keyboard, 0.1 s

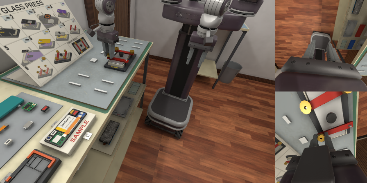R -127 348 651, -1 100 0, 87 0 -49, 25. L 272 306 541, 0 100 1, -90 -1 44, 40. Base. Camera 1253, 4 68 73, 100 -6 0

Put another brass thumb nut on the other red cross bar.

R> q12 z11
